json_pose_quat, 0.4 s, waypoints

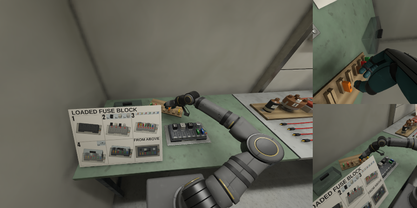R 548 10 92, 50 -13 -85, 25 97 0, 16, tips 12 25 104, 17 53 105, 3 54 105. Base. Camera 24 151 591, 75 -7 -66, -9 -100 0
{"arm": {"position": [0.548, 0.010, 0.092], "rotation": [0.268, 0.123, 0.955, -0.035], "gripper": 0.016, "thumb": [0.012, 0.025, 0.104], "index": [0.017, 0.053, 0.105], "middle": [0.003, 0.054, 0.105]}, "base": [0.000, 0.000, 0.000]}

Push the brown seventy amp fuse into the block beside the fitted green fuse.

{"arm": {"position": [0.627, 0.070, 0.072], "rotation": [0.269, 0.191, 0.942, -0.053], "thumb": [0.013, 0.024, 0.104], "index": [0.017, 0.054, 0.106]}}
